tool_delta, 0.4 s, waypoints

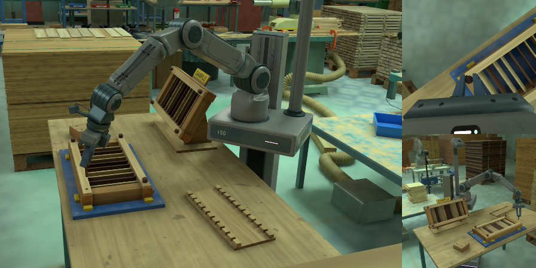R -331 597 1310, -33 94 6, 18 0 98, 16. Base. Camera 754, 1 35 94, 100 -4 0

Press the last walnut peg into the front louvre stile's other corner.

R488491519500500499484 B500500500
